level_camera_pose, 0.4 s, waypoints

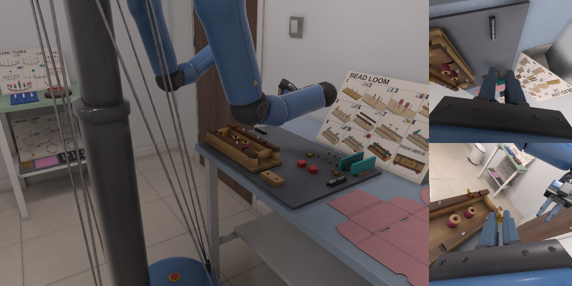R 161 332 1101, -75 33 57, 16 -75 64, 14. L 140 327 1313, 51 77 -39, 85 -40 33, 20. Base. Camera 515, -1 39 92, 100 2 0
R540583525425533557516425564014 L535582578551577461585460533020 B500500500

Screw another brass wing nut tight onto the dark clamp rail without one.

R543577530424505565539424552000 L536574563563555445576445533020 B500499500
